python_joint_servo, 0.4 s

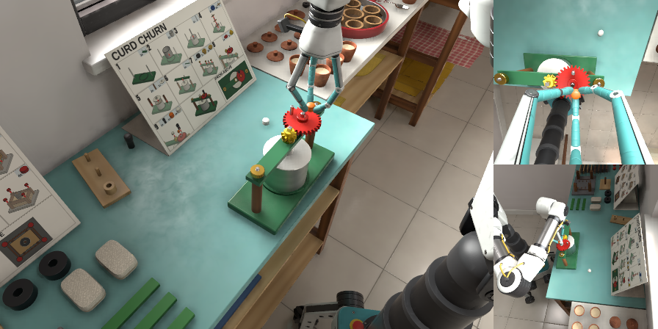R joints 66 84 -59 130 -88 97 10, 318 -314 1013, 0 -1 -100, -82 -58 0, 12, tips 0 -12 198, 9 7 199, -13 7 199. Torso joints 389. Base. Camera 370 333 1556, 9 -64 -76, -99 -14 0
arm.servo_j([1.152, 1.471, -1.021, 2.275, -1.540, 1.689, 0.178])
arm.gripper.move(0.012)
arm.move_thumb(0.000, -0.012, 0.198)
arm.move_index(0.009, 0.007, 0.199)
arm.move_middle(-0.013, 0.007, 0.199)
torso.move(0.389)
base.move(0.000, 0.000, 0.000)

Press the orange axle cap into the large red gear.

arm.servo_j([1.151, 1.445, -1.023, 2.242, -1.540, 1.697, 0.169])
arm.gripper.move(0.000)
arm.move_thumb(0.000, 0.002, 0.194)
arm.move_index(-0.010, -0.003, 0.190)
arm.move_middle(0.009, -0.005, 0.189)
